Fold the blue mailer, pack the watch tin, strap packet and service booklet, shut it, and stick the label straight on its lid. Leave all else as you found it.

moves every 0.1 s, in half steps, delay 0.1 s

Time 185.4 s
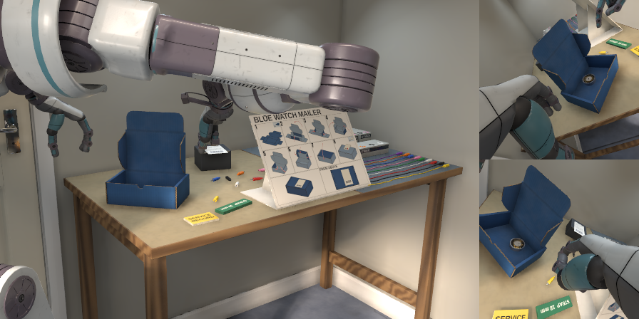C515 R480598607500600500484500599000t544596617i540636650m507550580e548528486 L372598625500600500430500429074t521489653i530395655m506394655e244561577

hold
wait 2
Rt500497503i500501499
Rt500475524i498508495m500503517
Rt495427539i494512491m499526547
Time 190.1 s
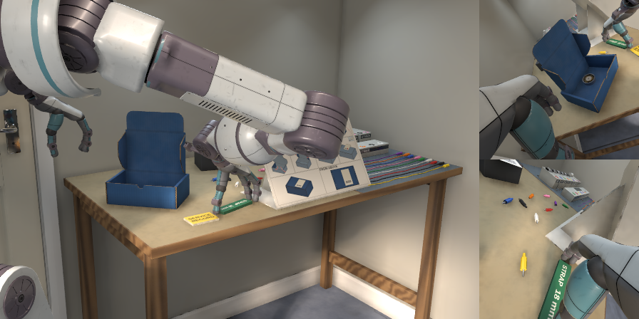C515 R497638617500600500567500574119t521482648i530636649m506639649e539554502 L372598625500600500430500429074t521489653i530395655m506394655e243560577

Rt500500502i500498502m500496504
Rt500504504i500494504m500492505
Rt500509505i500490505m500489505
Rt500511504i500489504m500486503
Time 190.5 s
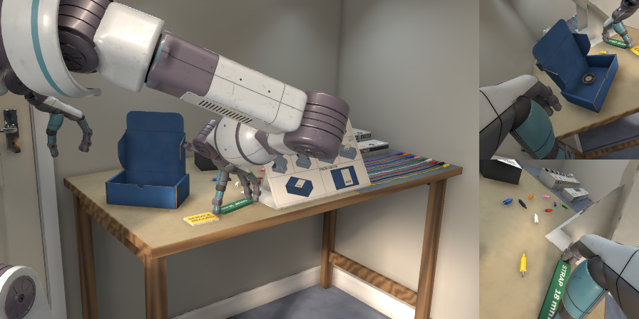C515 R498637617501600501567499574119t521483650i530633652m506637652e539554502 L372598625500600500430500429074t521489653i530395655m506394655e243560577

Rt500504501i500499500m500497500
Rt500507502i500499500m500499500
Rt500508502i500498500
Ri499495501m500499501
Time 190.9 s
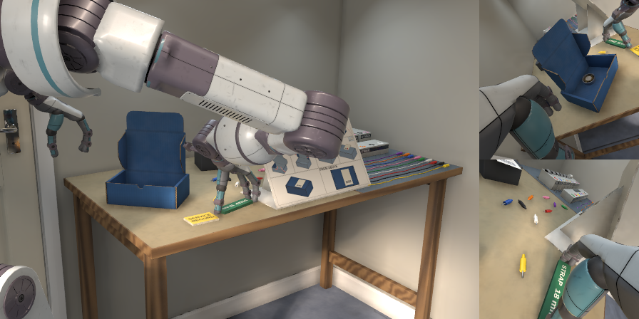C515 R497637617501600501567499574119t521485651i530632652m506634652e539554502 L372598625500600500430500429074t521489653i530395655m506394655e243560577

Rm500498501
hold
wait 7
R500504500
R500496500
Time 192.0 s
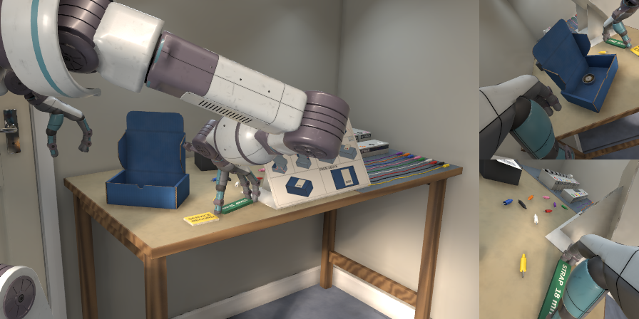C515 R497637617501600501567499574119t521486652i530632652m506634652e539554502 L372598625500600500430500429074t521489653i530395655m506394655e243560577

R496478495499498503500
R483440481499490503500
R467414466498480501500
R451410453498468501500e524442464
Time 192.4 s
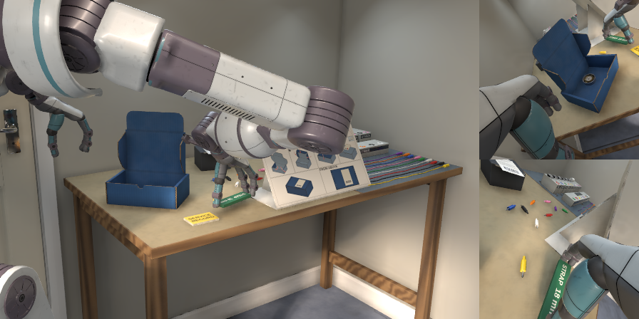C515 R494626614500600500561500579119t521486652i529632652m506633653e542548498 L372597626500600500430500429074t521489653i530395655m506394655e243560577

R446426453498460501500
R451450466499454503500t500505501i501494502m500499500
R457474479499450503500
R462482487499448503500
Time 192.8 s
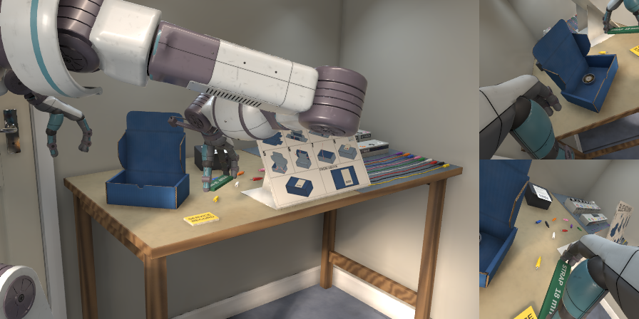C515 R483614606501600500532500595119t521486651i530631652m506633653e545539491 L372598625500600500430500429074t521489653i530395655m506394655e243560577

R461486490499448503500
R459488491501448502500
R458490493501450502500
R457490496499450503500
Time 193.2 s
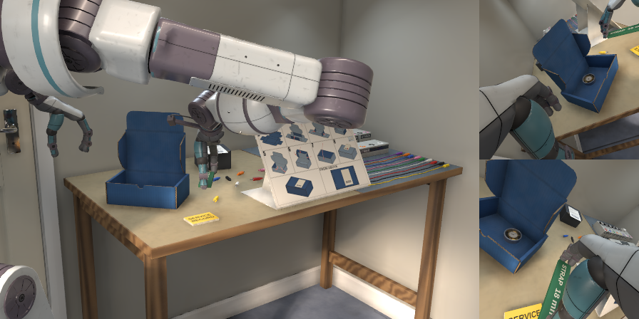C515 R475611604501600500495500600119t521486651i531631652m506633653e546535488 L372598625500600500430500429074t521489653i530395655m506394655e243560577

R459492500499448503500e502486514
R458494502501448502500
R456494507501448502500
R449496512499448503500t501506502i499495502
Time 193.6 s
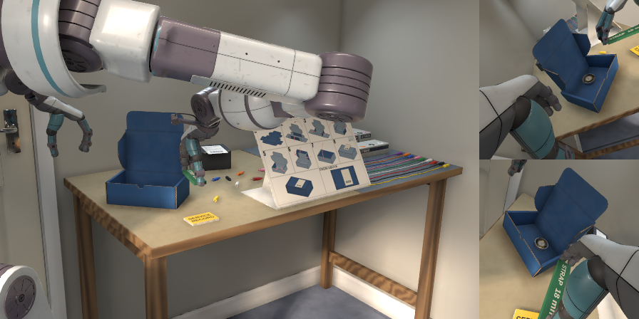C515 R465610604501600500457500590119t521486651i531631652m506633653e546534492 L372598625500600500430500429074t521489653i530395655m506394655e243560577

R443498519499448503500
R442500526500450500500t501510503i499492503m500495502
R443502530500450500500i499490504
R443502530498450501500
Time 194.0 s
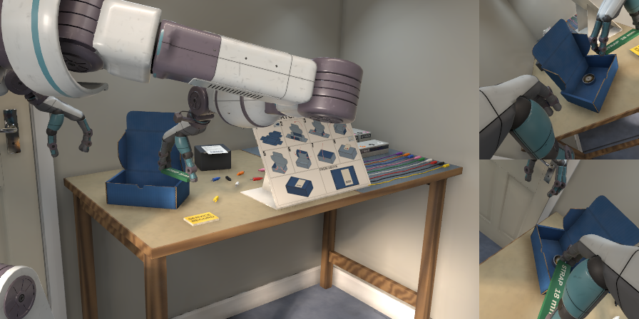C515 R453610609501600500427500568119t521486651i530631653m506631654e544538506 L372598625500600500430500429074t521489653i530395655m506394655e243560577

R441504531498450501500e475518582
R435506536501452502500e466520592
R423506545501452502500
R413510551500454500500i500493502m500499500
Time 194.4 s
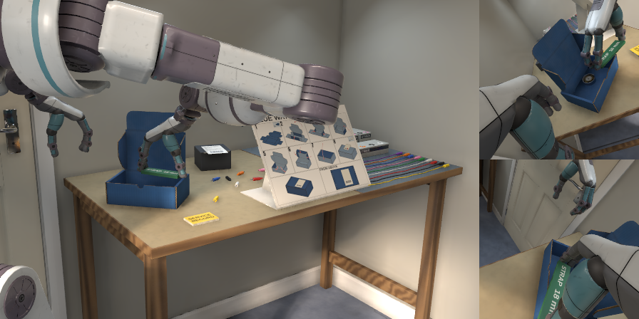C515 R436611618500600500405500532119t521485651i530629654m506630654e536543525 L372598625500600500430500429074t521489653i530395655m506394655e243561577

R420510548500462500500
R455506527500480500500
hold
hold
